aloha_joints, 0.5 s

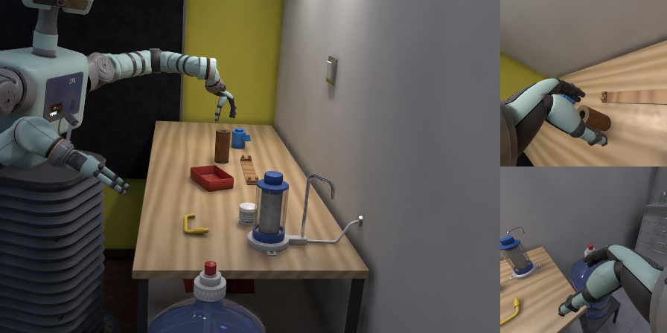R joints -2 54 22 135 72 -74 101, 446 -333 209, 44 63 -64, 82 -58 0, 81, tips 12 -7 104, 18 87 105, 3 87 105. L joints 41 91 -27 113 98 -121 139, 462 474 200, 0 0 -100, -41 -91 0, 74, tips 12 4 105, 18 -83 106, 3 -82 106. Torso joints 217. Base. Camera 1004 -1384 640, -22 93 -31, 97 25 7
[0.715, 1.580, -0.470, 1.973, 1.718, -2.108, 2.419, 0.91, 0.012, 0.004, 0.105, 0.018, -0.083, 0.106, 0.003, -0.082, 0.106, -0.035, 0.938, 0.392, 2.358, 1.262, -1.295, 1.762, 1.00, 0.012, -0.007, 0.104, 0.018, 0.087, 0.105, 0.003, 0.087, 0.105, 0.217, 0.000, 0.000, 0.000]

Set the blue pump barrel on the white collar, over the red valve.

[0.722, 1.576, -0.474, 1.974, 1.721, -2.117, 2.426, 0.91, 0.013, 0.004, 0.105, 0.018, -0.083, 0.106, 0.003, -0.082, 0.106, -0.036, 0.938, 0.393, 2.353, 1.265, -1.292, 1.756, 1.00, 0.012, -0.007, 0.104, 0.018, 0.087, 0.105, 0.003, 0.087, 0.105, 0.217, -0.031, 0.089, -0.030]
